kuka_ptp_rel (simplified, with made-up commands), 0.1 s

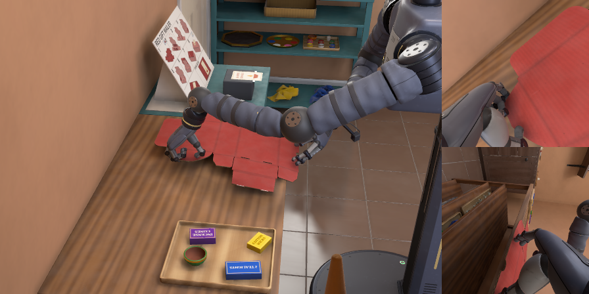R joints 9 46 -73 124 -35 -33 0, 350 -41 810, 82 5 -57, -2 100 6, 96, tips 16 -11 123, 25 103 125, 7 104 125, -10 40 66, -22 39 60. L joints 57 6 -50 47 33 -73 31, 676 96 830, -29 -1 -96, -96 -2 29, 28, tips 16 -17 107, 16 -77 108, 6 -44 74, -10 -40 66, -22 -39 60. Torso joints 729. Base. Camera 361 1552 1763, 13 -85 -51, -99 -15 0

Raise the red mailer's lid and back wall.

R: PTP_REL {A1 1.57, A2 -0.20, A3 0.00, A4 0.80, A5 1.70, A6 -1.12, A7 -1.22}
R: GRIP(95.1)
L: PTP_REL {A1 -0.74, A2 0.84, A3 -0.14, A4 2.43, A5 -0.88, A6 -0.03, A7 1.12}
L: GRIP(27.6)
